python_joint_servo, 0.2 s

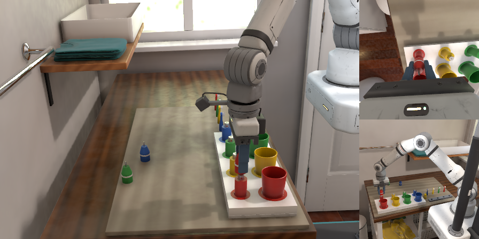R joints -47 45 87 0 47 48, 475 447 121, 1 0 -100, 0 -100 0, 26. Torso joints 564. Base. Camera 606 1225 570, 0 -92 -40, -100 1 -4
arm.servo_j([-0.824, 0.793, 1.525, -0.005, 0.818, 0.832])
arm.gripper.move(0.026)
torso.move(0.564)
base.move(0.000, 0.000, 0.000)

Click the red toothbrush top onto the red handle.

arm.servo_j([-0.825, 0.800, 1.528, -0.005, 0.807, 0.833])
arm.gripper.move(0.000)
